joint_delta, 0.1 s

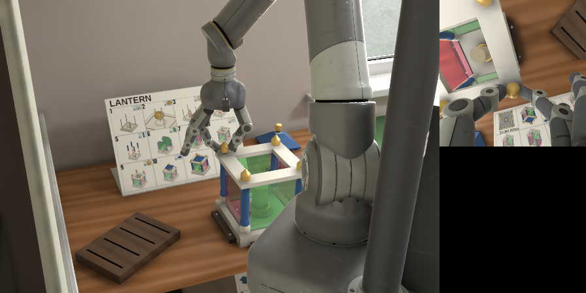R joints 57 20 26 114 -27 58 -71, 446 -269 205, -2 0 -100, 86 52 -1, 19, tips 0 -22 175, 30 100 175, 0 20 177, -30 94 176. Torso joints 776. Base. Camera -166 780 793, 46 -77 -44, -86 -51 -1

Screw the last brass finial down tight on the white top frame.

R515504518501490498510485t500509497i500500500m500487496r500500500 B500500500
